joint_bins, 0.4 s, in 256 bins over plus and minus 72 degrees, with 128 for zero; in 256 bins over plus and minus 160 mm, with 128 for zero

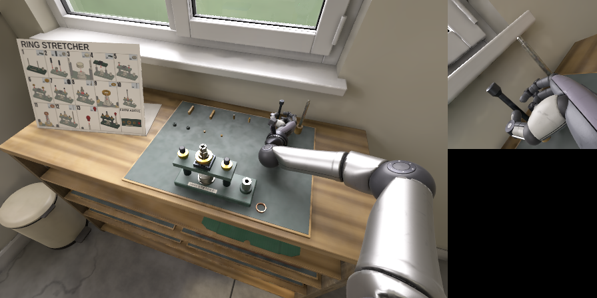R joints 86 54 66 91 -7 76 33, 649 -328 878, 100 0 1, 0 -99 -10, 9, tips 15 24 90, 15 55 92, 5 37 61, -8 34 55. Torso joints 668. Base. Head -12 49. Camera 128 -18 1339, 65 -14 -75, -21 -98 0

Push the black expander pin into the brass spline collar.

130 133 127 137 127 132 126 27 128 128 128 128 128 128 128 128 129 128 128 128 128 128 128 128 128 128
